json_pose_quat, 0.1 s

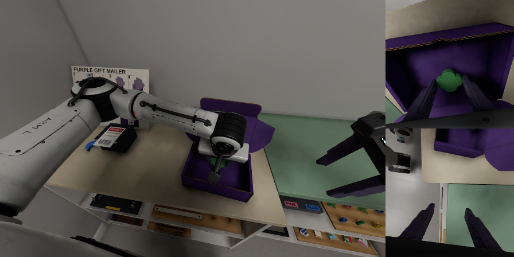R 395 -270 1022, 17 0 -98, 98 0 17, 70. L 446 2 913, 37 1 -93, 0 100 1, 60. Base. Head 15 42. Camera 151 22 1328, 72 19 -67, 26 -97 0
{"right": {"position": [0.395, -0.270, 1.022], "rotation": [0.062, 0.706, 0.703, 0.062], "gripper": 0.070}, "left": {"position": [0.446, 0.002, 0.913], "rotation": [0.191, 0.001, 0.982, 0.003], "gripper": 0.060}, "base": [0.000, 0.000, 0.000], "head": [0.261, 0.732]}

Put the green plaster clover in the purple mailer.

{"left": {"position": [0.446, 0.001, 0.891], "rotation": [0.191, 0.002, 0.982, 0.002], "gripper": 0.056}, "head": [0.260, 0.732]}
